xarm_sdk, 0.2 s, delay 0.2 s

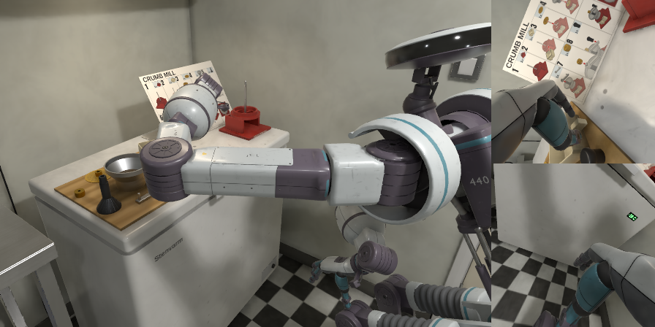R 250 131 520, 0 0 -100, 100 8 0, 119, tips 21 -14 152, 30 130 154, 6 130 155. L 856 377 918, 2 44 -90, -100 4 -1, 18, tips 21 -31 153, 23 -85 155, 9 -54 93. Base. Camera -236 824 1428, 72 -51 -47, -57 -82 1
right.set_servo_cartesian([249.5, 131.2, 520.4, 179.8, -0.1, 94.9])
right.set_gripper_position(850)
right.move_thumb(21.3, -13.6, 151.9)
right.move_index(29.9, 129.6, 153.6)
right.move_middle(5.7, 130.3, 154.5)
left.set_servo_cartesian([855.8, 376.6, 917.5, -179.6, 26.1, -91.9])
left.set_gripper_position(128)
left.move_thumb(21.0, -31.4, 153.1)
left.move_index(22.9, -85.3, 155.0)
left.move_middle(8.8, -54.1, 92.8)
base.move(0.0, 0.0, 0.0)

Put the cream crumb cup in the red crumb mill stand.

right.set_servo_cartesian([249.5, 131.3, 520.6, 179.8, -0.1, 94.9])
right.move_thumb(21.2, -13.5, 151.9)
right.move_index(30.0, 129.5, 153.6)
right.move_middle(5.7, 130.2, 154.5)
left.set_servo_cartesian([856.1, 375.9, 900.2, -179.5, 25.9, -92.0])
left.set_gripper_position(129)
left.move_thumb(21.0, -31.5, 153.1)
left.move_index(22.6, -85.7, 155.0)
left.move_middle(8.8, -54.1, 92.9)
base.move(0.0, -0.1, 0.0)
